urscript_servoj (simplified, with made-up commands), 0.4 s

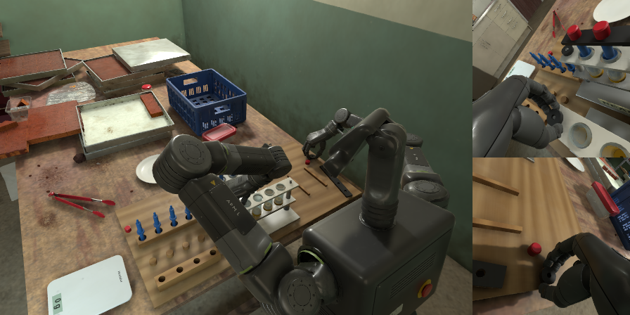R joints 87 53 -81 48 123 -67 -74, 622 -419 26, 2 3 -100, 53 85 3, 23, tips 15 27 125, 23 65 125, 6 65 125, -10 40 66, -21 39 59. L joints 137 18 -116 121 93 -97 149, 437 119 172, 3 3 -100, -55 -83 -4, 20, tips 15 -30 124, 25 -65 126, 6 -66 125, -10 -43 56, -22 -42 51. Torso joints 151. Base. Camera -122 467 886, 66 -42 -62, -53 -85 1
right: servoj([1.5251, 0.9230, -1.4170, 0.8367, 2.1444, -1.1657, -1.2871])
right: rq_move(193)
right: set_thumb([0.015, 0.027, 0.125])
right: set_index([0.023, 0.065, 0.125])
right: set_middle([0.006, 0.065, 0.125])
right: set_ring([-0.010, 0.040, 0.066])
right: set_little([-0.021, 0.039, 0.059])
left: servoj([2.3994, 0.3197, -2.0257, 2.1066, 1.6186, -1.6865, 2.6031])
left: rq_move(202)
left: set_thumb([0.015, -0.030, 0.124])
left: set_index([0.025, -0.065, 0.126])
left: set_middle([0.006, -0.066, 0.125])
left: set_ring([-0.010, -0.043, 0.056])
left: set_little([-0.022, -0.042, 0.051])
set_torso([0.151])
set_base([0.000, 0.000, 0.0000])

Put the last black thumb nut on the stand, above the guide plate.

right: servoj([1.5774, 0.9393, -1.4681, 0.8816, 2.1663, -1.1895, -1.2940])
right: rq_move(245)
right: set_thumb([0.018, 0.057, 0.113])
right: set_index([0.022, 0.051, 0.121])
right: set_middle([0.005, 0.052, 0.119])
right: set_ring([-0.010, 0.040, 0.063])
right: set_little([-0.021, 0.039, 0.057])
left: servoj([2.3999, 0.3194, -2.0250, 2.1068, 1.6198, -1.6864, 2.6031])
left: rq_move(241)
left: set_thumb([0.016, -0.041, 0.121])
left: set_index([0.023, -0.055, 0.123])
left: set_middle([0.006, -0.060, 0.123])
left: set_little([-0.021, -0.041, 0.051])
set_base([0.000, 0.000, 0.0002])
